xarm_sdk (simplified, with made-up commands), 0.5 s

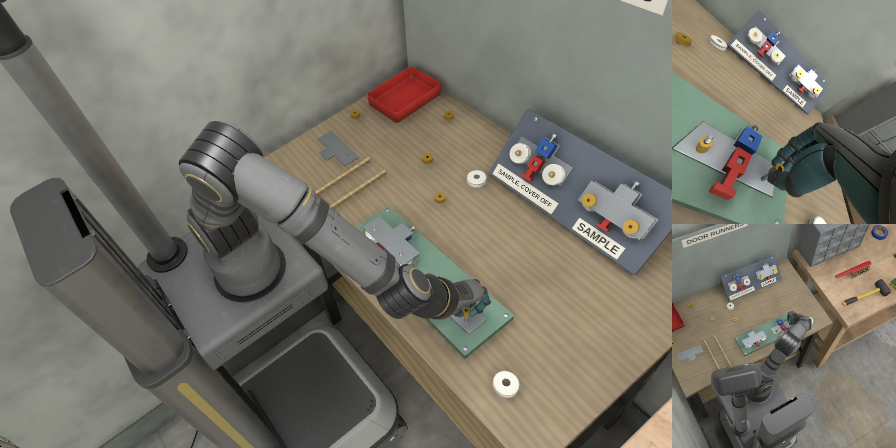R 316 -345 55, 6 2 -100, 96 -26 6, 4, tips 13 30 104, 18 47 105, 4 47 104. Base. Camera -17 -661 891, 25 59 -77, 80 -57 -17
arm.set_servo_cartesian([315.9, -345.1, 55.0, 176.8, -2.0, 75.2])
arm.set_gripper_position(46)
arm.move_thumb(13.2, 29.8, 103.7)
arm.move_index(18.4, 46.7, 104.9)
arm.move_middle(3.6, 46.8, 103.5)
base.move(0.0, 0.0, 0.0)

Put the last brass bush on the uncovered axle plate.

arm.set_servo_cartesian([316.6, -345.0, 40.7, 176.8, -2.0, 75.1])
arm.set_gripper_position(0)
arm.move_thumb(15.8, 39.2, 100.6)
arm.move_index(17.3, 38.0, 101.3)
arm.move_middle(4.0, 44.7, 102.3)
base.move(0.1, 0.0, 0.0)
